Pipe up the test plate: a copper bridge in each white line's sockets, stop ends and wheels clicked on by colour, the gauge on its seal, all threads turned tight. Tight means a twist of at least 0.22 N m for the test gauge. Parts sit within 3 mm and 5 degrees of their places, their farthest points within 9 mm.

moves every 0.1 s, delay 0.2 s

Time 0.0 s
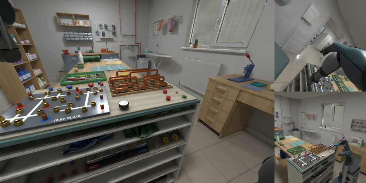C525 R465490270452588503414452517096t515488623i521606624m504606625e552539262 E489525

hold
E496511
E487536
E476566
E469588
E468590
E476568
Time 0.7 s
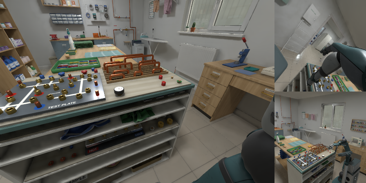C534 R462486270452588501413452512096t515488623i521606624m504606625e550536267 E485535

hold
hold
hold
hold
hold
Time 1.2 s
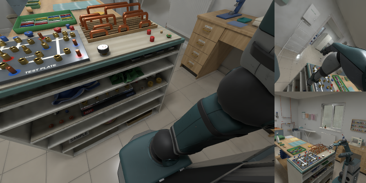C551 R458481270452588496412452503096t515488623i521606624m504606625e546530275 E479551

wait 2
R500499500
R500497500e500497500
R500493500e501493500
R500490500e501489500
R500487500e501487500
R500484500e501483500
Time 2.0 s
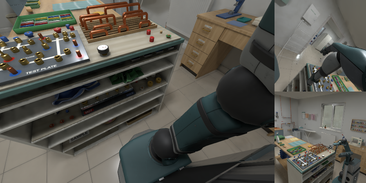C551 R458481270452588496412452503096t515488623i521606624m504606625e546530275 E479551

R500480500e501480500
R500478500e499478500
R500475500e495478500
R500474500e492477500
R500476500e495478500
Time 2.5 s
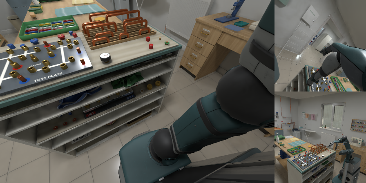C551 R458480270452588496412452503096t515488623i521606624m504606625e545531275 E479551

R501478500e499479500
R500480500e501479500
R500480500e501479500
R500479500e500479500
R500478500e499479500
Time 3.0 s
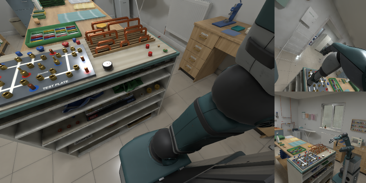C551 R458479270452588496412452503096t515488623i521606624m504606625e543530275 E479551

R500479500e501479500
R500479500e501479500
R500479500e502479500
R500479500e501478500
R500477500e499478500
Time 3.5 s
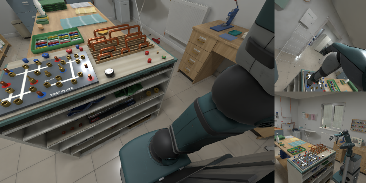C551 R458479270452588496412452503096t515488623i521606624m504606625e543529275 E479551

R501478500e500478500
R500480500e502479500
R500478500e499479500
R500478500e499479500
R500480500e501479500
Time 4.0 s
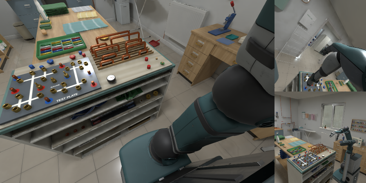C551 R458479270452588496412452503096t515488623i521606624m504606625e543530275 E479551

R501480500e502480500
R500480500e501479500
R499478500e499479500
R500478500e500479500
R500478500e500479500
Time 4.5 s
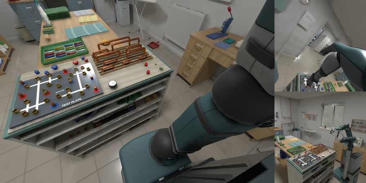C551 R458479270452588496412452503096t515488623i521606624m504606625e543530275 E479551

R500480500e502479500
R500479500e501479500
R501478500e500479500
R500478500e499479500
R500479500e500479500
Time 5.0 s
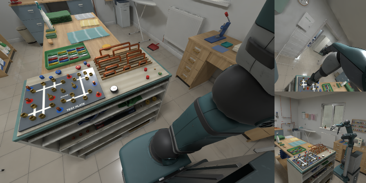C551 R458479270452588496412452503096t515488623i521606624m504606625e543531275 E479551

R500480500e501479500
R500479500e500479500
R500478500e499479500
R500479500e500479500
R500480500e502480500
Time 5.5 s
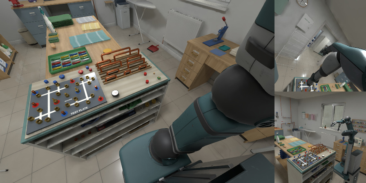C551 R458479270452588496412452503096t515488623i521606624m504606625e543529275 E479551

R500479500e501479500
R500479500e501479500
R500480500e502479500
R501481500e505480500
R501484500e509480500
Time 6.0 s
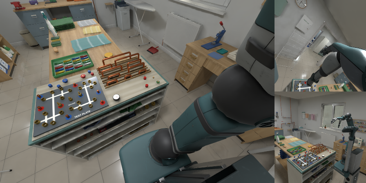C551 R458479270452588496412452503096t515488623i521606624m504606625e543529275 E479551

R500488500e507485500
R500491500e502490500
R500494500e499495500
hold
hold
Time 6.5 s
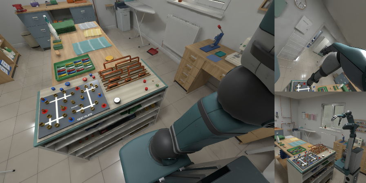C551 R458481270452588496412452503096t515488623i521606624m504606625e546530275 E479551

hold
R500498500
R500492500e499493500
R500485500e501485500
R500479500e500479500
R500474500e493477500
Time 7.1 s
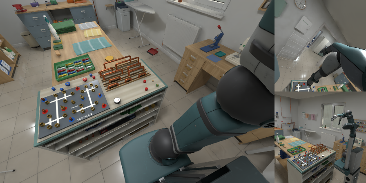C551 R459480270452588496412452503096t515488623i521606624m504606625e546530275 E479551

R500473500e491477500
R499477500e495478500
R500479500e499479500
R501479500e500479500
R500479500e501479500
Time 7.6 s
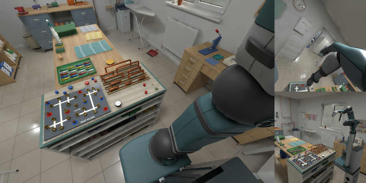C551 R458479270452588496412452503096t515488623i521606624m504606625e543529275 E479551

R500479500e501479500
R500479500e500479500
R500480500e502480500
R500480500e501479500
R500481500e504480500
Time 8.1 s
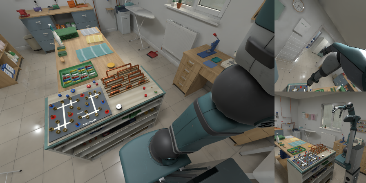C551 R458479270452588496412452503096t515488623i521606624m504606625e543529275 E479551

R500486500e510482500
Re509490500
hold
hold
hold
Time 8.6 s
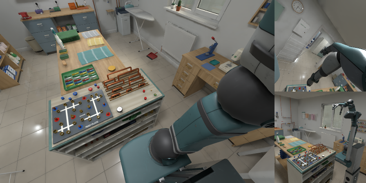C551 R458481270452588496412452503096t515488623i521606624m504606625e546530275 E479551

hold
hold
hold
R500499500i501500500m501500500
Ri502500500
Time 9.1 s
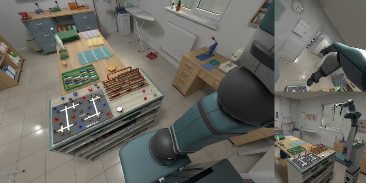C551 R458481270452588496412452503096t515488623i521606624m504606625e546530275 E479551

Ri502500500m502500500
hold
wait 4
B500500504
B500500513
B500500524
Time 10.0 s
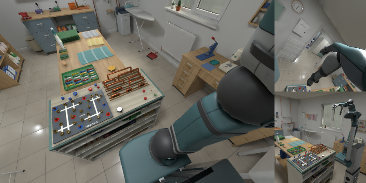C551 R458481270452588496412452503096t515488623i523605624m506606625e546530275 E479551

B500500534
B500500543
B500500552
B500500560
B500500566
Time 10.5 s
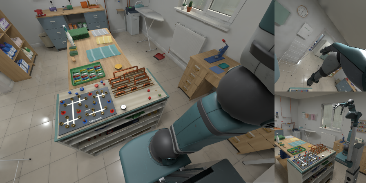C551 R458481270452588496412452503096t515488623i523605624m506606625e546530275 E479551

R500500499 B500500571
B500500576
B500500580
B500500582
B500500582
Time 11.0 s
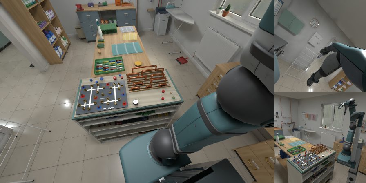C551 R458481270452588496412452503096t515488623i523605624m506606625e545530276 E479551

R500500500500500500500 B500500581
B500500579
B500500576
B500500571
B500500565
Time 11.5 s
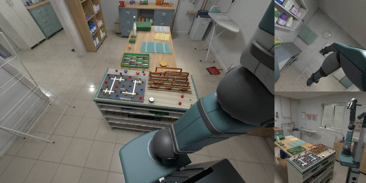C551 R458481269452588496412452503096t515488623i523605624m506606625e545530276 E479551

B500500558
B500500551
B500500542
B500500533
R501500501 B500500523
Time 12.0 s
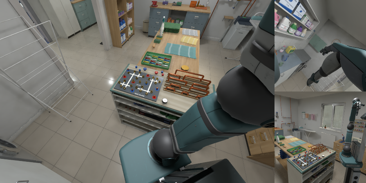C551 R458481269452588496412452503096t515488623i523605624m506606625e546530276 E479551

B500500513
B501500501
B505500487
B512500471
R499500503 B518499456
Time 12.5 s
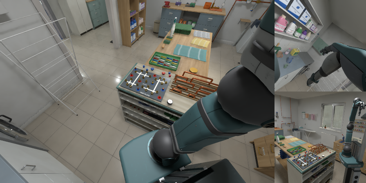C551 R458481270452588496412452503096t515488623i523605624m506606625e546530276 E479551

B524499444
R500500502500500500500 B528498436
B530498430
B530498428
B530498430
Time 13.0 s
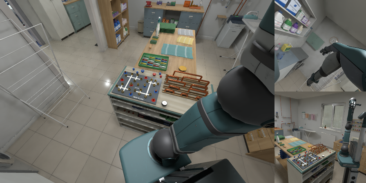C551 R458481270452588496412452503096t515488623i523605624m506606625e546530276 E479551

R501499500 B528498434
B525498442
B520499454
B515499468
R501500498 B508500482
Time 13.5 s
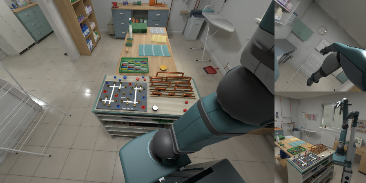C551 R458481270452588496412452503096t515488623i523605624m506606625e546530275 E479551

R500500498
hold
hold
hold
hold
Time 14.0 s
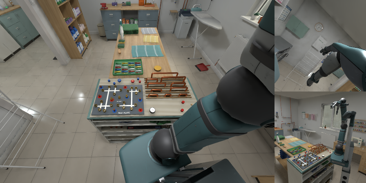C551 R458481270452588496412452503096t515488623i523605624m506606625e546530276 E479551

hold
hold
R495503505499502499500t500511501i500485501m500488500
R489506511498506498500
R481511519496510497500t500514501i500488500m500488500
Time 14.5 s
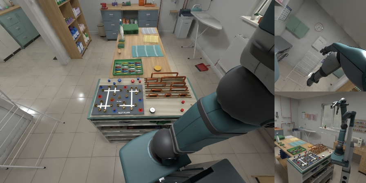C551 R458481270452588496412452503096t515488623i523605624m506606625e546530276 E479551

R474517528495513496500t500512500i501489500m500488500
R469524540493518495500t500512500i501488500m500488500
R467528551491521495500t500511500i500489500m500488500
R470531557491522495500t500511500i500488500m500488500
R475533560491522495500t500510500i500490500m500488500
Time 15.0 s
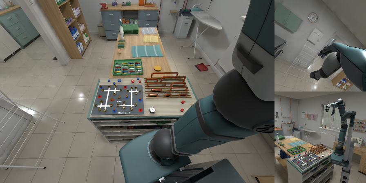C551 R448488282457590497412459525062t515508625i524583626m506586625e542529273 E479551

R481534562490522495500t500509500i500494500m500495500
R486535564490522496500t500503500i500497500m500495500
R492536564491521497500t500503500m500496500
R497537564491521497500t500503499i500497499m500498499
R503538564491521498500t501513497i499494498m500494498
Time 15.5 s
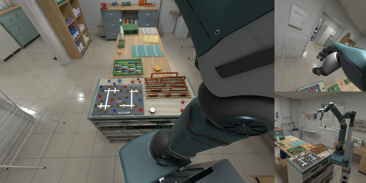C551 R436504309464593495425474560035t515521625i524570626m506573625e534528273 E479551

R507539564491521498500t500504500i500498500m500498500
R512540562491520498500t500508498i499497499m500496499
R516540561491520499500t499495501i500504501m500502501
R520542559491520499500
R524543556491520500500
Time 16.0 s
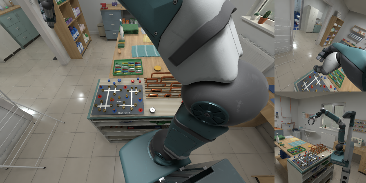C551 R436526344465593491455492589021t516530623i523565625m506566625e529528276 E479551

R528544554491520500500
R532545551491520500500
R535546548491520500500
R537547545491520501500
R540548541491520501500
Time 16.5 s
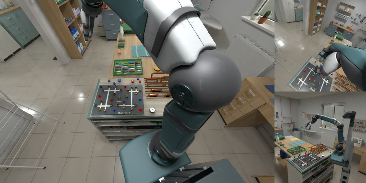C551 R448549371462592488490509599029t515525624i523569625m506568625e525528281 E479551

R542549538491520501500
R544550534491520501500
R545552530491520501500
R546553525491520501500
R547554520491520502500
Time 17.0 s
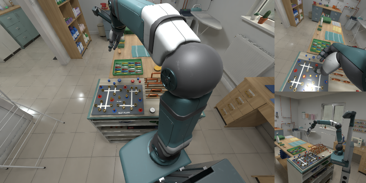C551 R467575391455588488525526593029t515525624i524569625m506568625e523529289 E479551

R548555515491520502500
R547556511491520502500
R546557505490521502500
R545558500490521502500
R543559494490520502500
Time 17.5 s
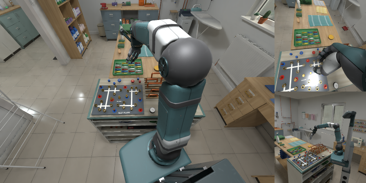C551 R490604400448585491555542572029t515525624i524569625m506568625e524531297 E479551

R540559488490520502500
R535559482490520502500
R530559478490519502500
R523551476490516501500
R516541478492513501500
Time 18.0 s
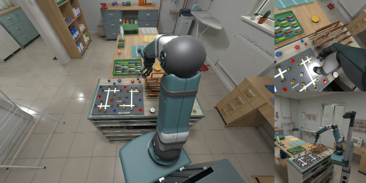C551 R510635396442581497575555538029t515525624i524569625m506568625e526534306 E479551

R509528483495509500500
R504517488497505500500
R501508494498502500500
hold
hold
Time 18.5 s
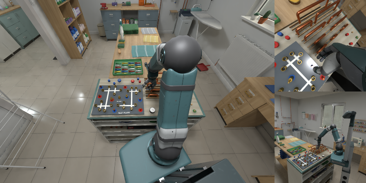C551 R517655386440580499579559514029t515525624i524569625m506568625e528537313 E479551

hold
hold
R502501500500503500500
R504502499500507500500
R507505498499514501500
R510508498499521501500
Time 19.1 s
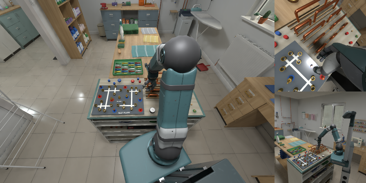C551 R517656385440580500579560512029t515525624i524569625m506568625e528537313 E479551

R513512498499527501500
R515514497499532502500
R516515497498534502500
R516516497498535502500
R515516498498535501500
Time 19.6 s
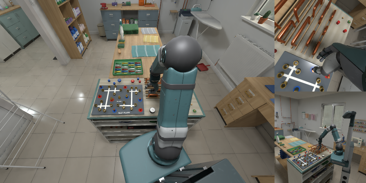C551 R522660385442579520577561483029t515525624i524569625m506568625e529538314 E479551

R515516498499535501500
R515515498499535501500
R514515498498535501500
R512515498498532501500
R509514499499528500500
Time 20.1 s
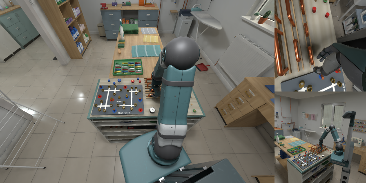C551 R532669385466579552545562436029t515525624i524569625m506568625e531541319 E479551

R505511500499521500500
R502508500499514500500
R500505500500508500500
R500503500500504500500
hold
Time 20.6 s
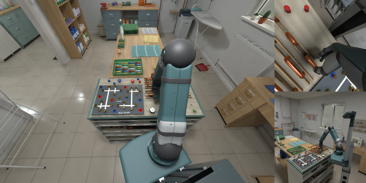C551 R537676385491580560512560421029t515525624i524569625m506568625e532544325 E479551

hold
hold
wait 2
R499503502
R499506504
R499508506
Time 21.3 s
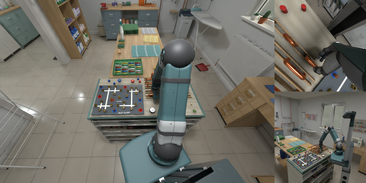C551 R537676385493580560509560421029t515525624i524569625m506568625e532545325 E479551

R499510507
R499510507
R499508506t500505500i500495500m500495500
R500506504
R500503503i500495500m500495500
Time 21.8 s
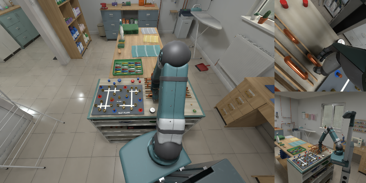C551 R537681388493580560509560421029t515525624i524569625m506568625e532548330 E479551

Rt500504500i500495500m500495500
Ri500495500
Rt500503500
R500500500m500498499
Rt501511497i499494498m500494498
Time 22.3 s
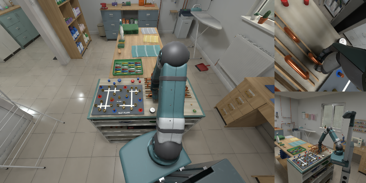C551 R537682389493580560509560421015t515531624i524561626m506561625e532549331 E479551

Rt502519493i498490496m500491496
R500499500
R500494500t502516495i499491497
R500487500t501514495
R499480499500499500500i499492498
